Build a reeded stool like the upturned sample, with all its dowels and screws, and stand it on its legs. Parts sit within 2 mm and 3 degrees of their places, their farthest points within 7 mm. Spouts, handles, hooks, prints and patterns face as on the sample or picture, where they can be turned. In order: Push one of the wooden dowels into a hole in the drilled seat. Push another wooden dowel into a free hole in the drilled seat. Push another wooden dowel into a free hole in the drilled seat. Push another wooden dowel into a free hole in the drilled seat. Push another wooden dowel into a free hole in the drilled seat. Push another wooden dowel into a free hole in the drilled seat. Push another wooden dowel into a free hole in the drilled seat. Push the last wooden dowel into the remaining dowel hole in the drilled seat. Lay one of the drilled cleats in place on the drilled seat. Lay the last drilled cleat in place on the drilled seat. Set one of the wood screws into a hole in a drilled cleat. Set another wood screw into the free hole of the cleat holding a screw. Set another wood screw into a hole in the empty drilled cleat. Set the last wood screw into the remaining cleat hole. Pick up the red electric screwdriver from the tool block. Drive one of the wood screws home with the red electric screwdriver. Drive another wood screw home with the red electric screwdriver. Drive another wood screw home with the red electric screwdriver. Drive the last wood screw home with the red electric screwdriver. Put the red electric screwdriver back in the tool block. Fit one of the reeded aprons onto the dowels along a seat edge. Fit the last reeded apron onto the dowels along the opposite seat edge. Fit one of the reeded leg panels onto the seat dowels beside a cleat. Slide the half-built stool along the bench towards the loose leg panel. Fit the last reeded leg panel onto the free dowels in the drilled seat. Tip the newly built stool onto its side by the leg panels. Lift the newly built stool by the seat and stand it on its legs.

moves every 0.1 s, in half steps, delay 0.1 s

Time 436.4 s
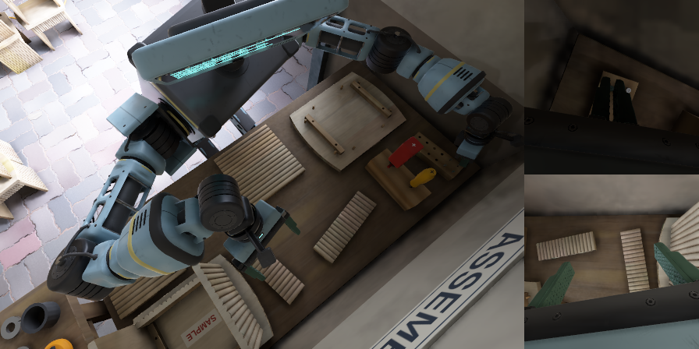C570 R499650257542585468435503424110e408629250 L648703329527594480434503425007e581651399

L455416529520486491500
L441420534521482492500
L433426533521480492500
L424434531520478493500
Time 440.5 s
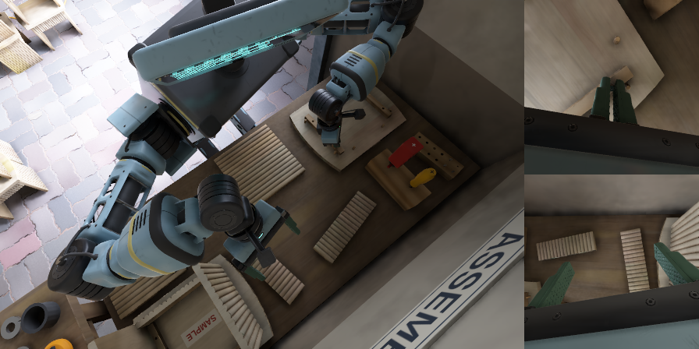C570 R499650257542585468435503424110e408629250 L552711352534594493479500402007e583637410

hold
L500504500500500500511
hold
hold
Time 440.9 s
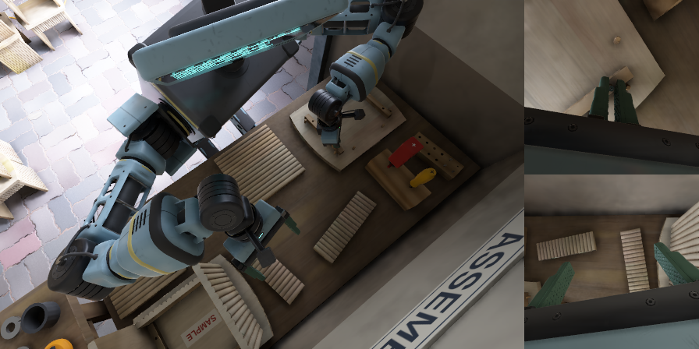C570 R498650257542585468435503424110e408629250 L552711352534594493479500402018e584638410

hold
L500486500
L500466500e496476505
L507442495503504500500e494458512
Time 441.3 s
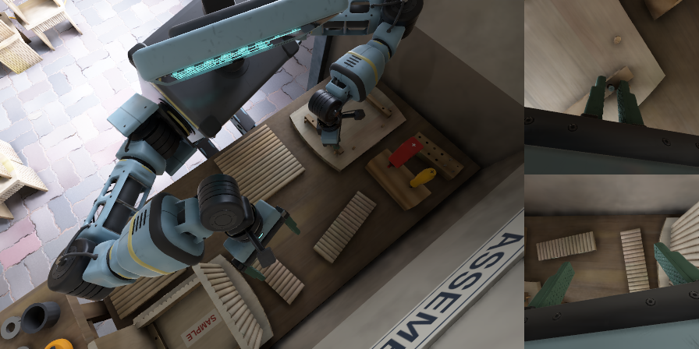C570 R499650257542585468435503424110e408629250 L552709352534594493479500402018e583635411

L518422487508510501500e490452510
L529408482513512501500e488448511
L537402479514514500500
L539404480513514498500
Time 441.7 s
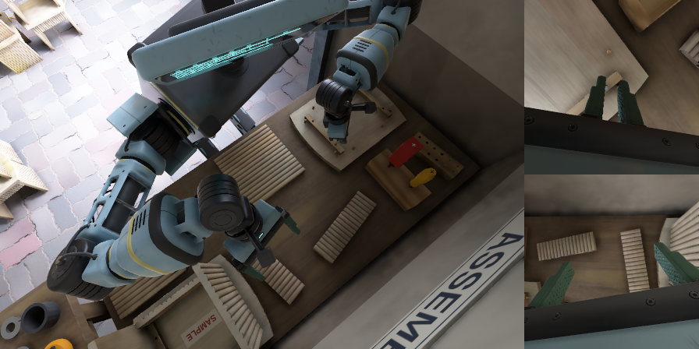C570 R499650257542585468435503424110e408630250 L556692349533594497472507404018e581625413

L547404477510514498500
L556412478509514499500
L564418480506514498500
L574424480502512496500e491476509
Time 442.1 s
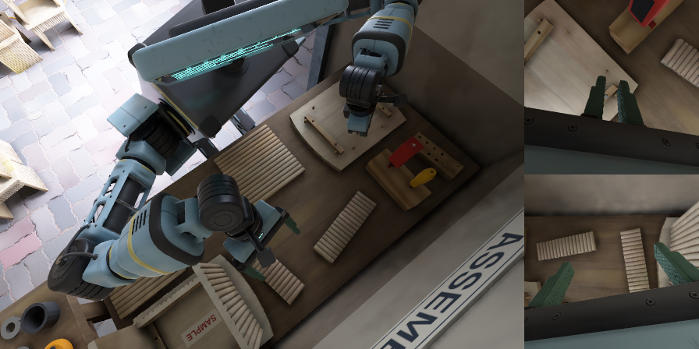C570 R498650257542585468435503424110e408629250 L567671344533594501462514409018e579618415

L584434480499510496500e493480507
L593446479498510494500e497492507
L598462480497510495500e502504506
L604478481492510496500e505510507
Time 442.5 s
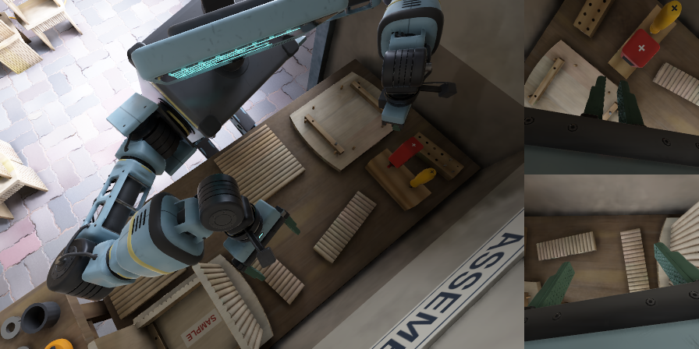C570 R498650257542585468435503424110e408629250 L586658339536593498455515412018e578616416

L607496481490508497500e508518504
L605514480490508497500e510526498
L603532479489508498500e512532496
L595548479489508498500
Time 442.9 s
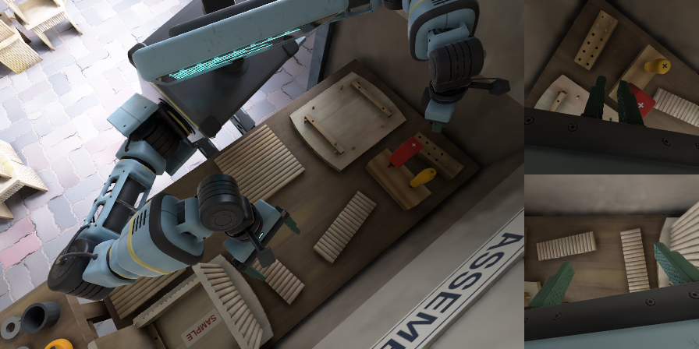C570 R498650257542585468435503424110e408629250 L608658335536593489450510414018e580621416

L588562482492508499500
L579574481493510500500
L571582479494510502500
L559584480495510503500
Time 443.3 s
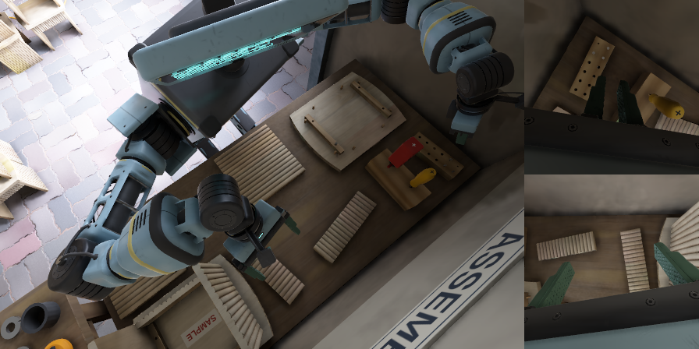C570 R498650257542585468435503424110e408629250 L627672331534592482444504417018e583631412

L548584481497510502500e505544472
L539580482500510503500e500538468
L532576483500508503500e497538468
L527572486500508503500
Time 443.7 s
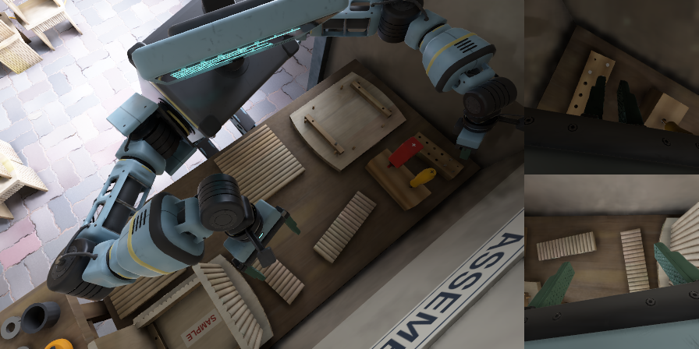C570 R498650257542585468435503424110e408629250 L637689327530593478438501421018e583641406

L525566487501508504500
L519560489502506503500
L516548491501504502500
L511532495500504500500
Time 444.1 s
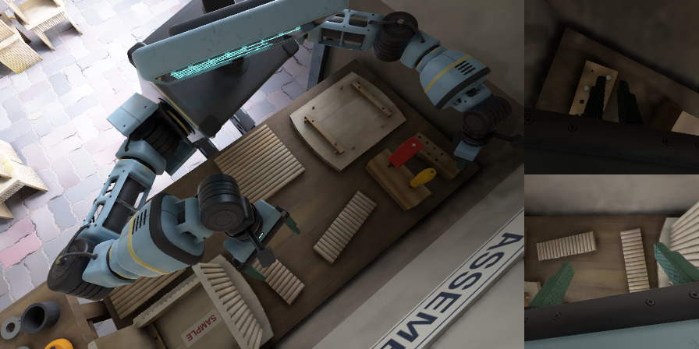C570 R499650257542585468435503424110e408629250 L642703324526594478434500425018e581648398

L505514497500502500500
hold
hold
hold
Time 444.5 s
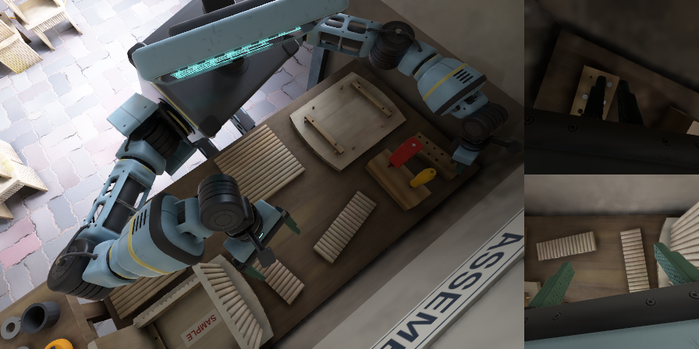C570 R498650257542585468435503424110e408629250 L643706324525594477433500426018e580650396

L501518502
L501536502
L503540500
L502530499
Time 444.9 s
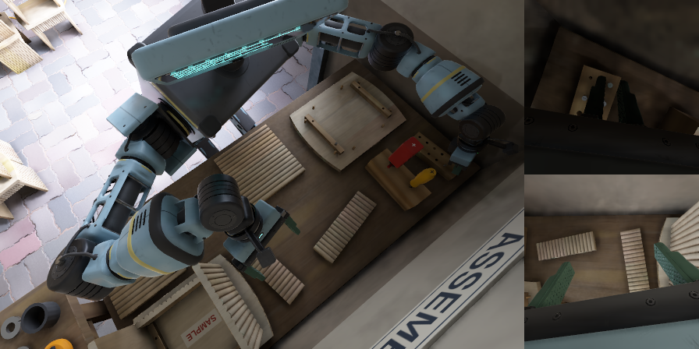C570 R499650257542585468435503424110e408629250 L643710324525594477433500426018e580653396

L500516500
hold
hold
L500502500500500500482
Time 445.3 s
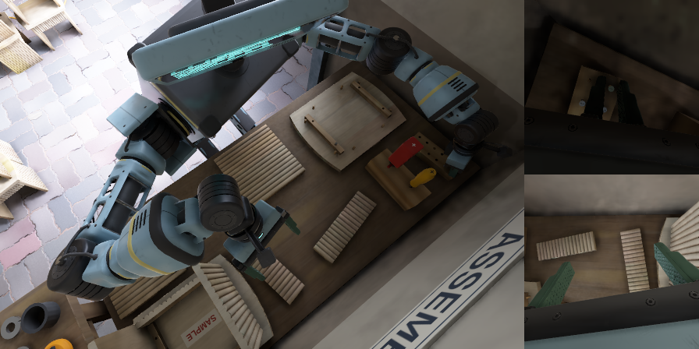C570 R498650257542585468435503424110e408629250 L643713324526594477433500426018e580654396

hold
hold
hold
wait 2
L500476500
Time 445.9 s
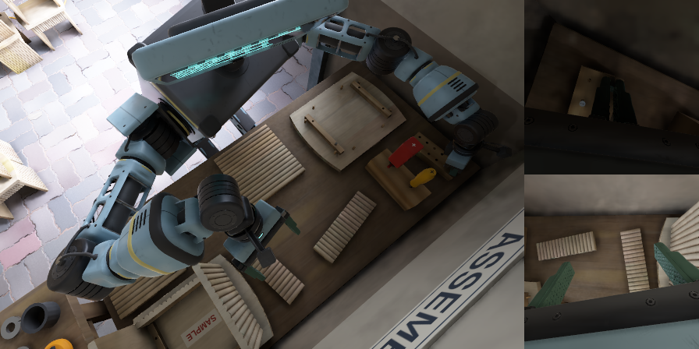C570 R498650257542585468435503424110e408629250 L643714324526594477433500426007e580654396

L498452501
L489434508505494504500e502454506
L477426516511488505500e503450508
L463414524513482505500e504446519
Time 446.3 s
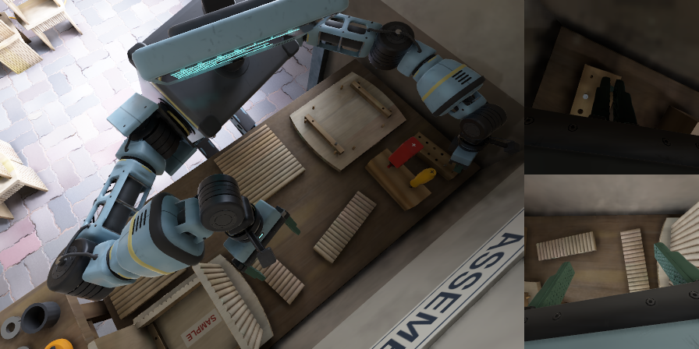C570 R499650257542585468435503424110e408629250 L642703325525595480435501424007e581646397

L450412530515474504500e502440528
L439414535510470500500e503438547
L429428535502468496500
L422452535494470495500
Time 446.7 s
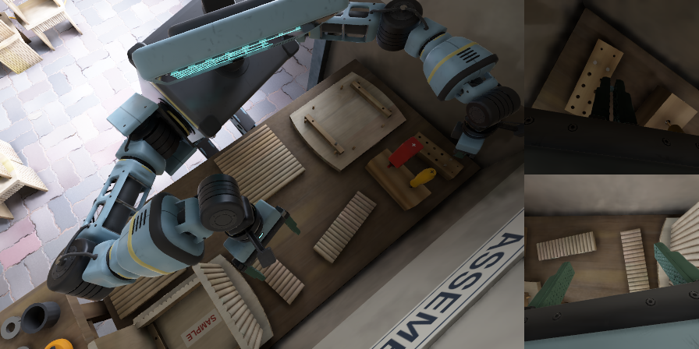C570 R498650257542585468435503424110e408630250 L630685332527596493451507413007e582634407

L420472532487474495500
L434492527486480498500
L452500519490488500500
L472504510496494501500
